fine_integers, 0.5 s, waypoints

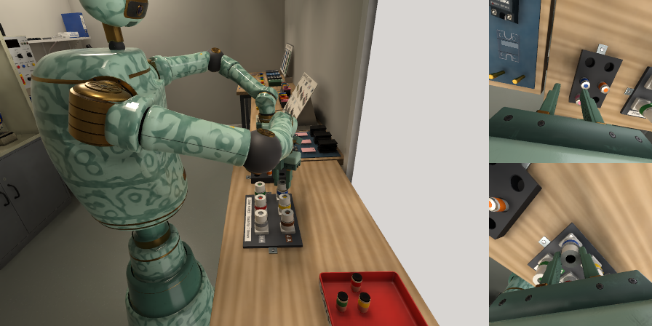R 472 -15 75, 0 0 -100, 75 -66 0, 33. L 484 225 104, 0 0 -100, -21 -98 0, 38. Base. Camera 234 -763 563, 13 88 -46, 98 -18 -6
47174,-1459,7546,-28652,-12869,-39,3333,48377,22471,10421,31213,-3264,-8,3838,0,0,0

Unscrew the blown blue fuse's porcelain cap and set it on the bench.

47197,-1502,7595,-28618,-12940,-19,39,48337,22402,10469,31221,-3272,2,3838,5,-1,0
